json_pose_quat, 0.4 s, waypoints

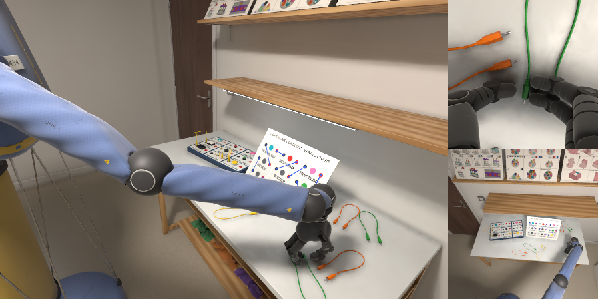R 1006 -434 6, 0 0 -100, -99 15 0, 20, tips 0 -22 158, 15 20 160, -15 20 160. Base. Camera 578 -928 691, 23 88 -42, 97 -25 1
{"arm": {"position": [1.006, -0.434, 0.006], "rotation": [0.001, -0.653, 0.757, 0.001], "gripper": 0.020, "thumb": [0.000, -0.022, 0.158], "index": [0.015, 0.020, 0.160], "middle": [-0.015, 0.020, 0.160]}, "base": [0.000, 0.000, 0.000]}

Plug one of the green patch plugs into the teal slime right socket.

{"arm": {"position": [1.006, -0.434, 0.005], "rotation": [0.001, -0.653, 0.757, 0.000], "gripper": 0.006, "thumb": [0.000, -0.016, 0.158], "index": [0.015, 0.012, 0.160], "middle": [-0.015, 0.011, 0.160]}}
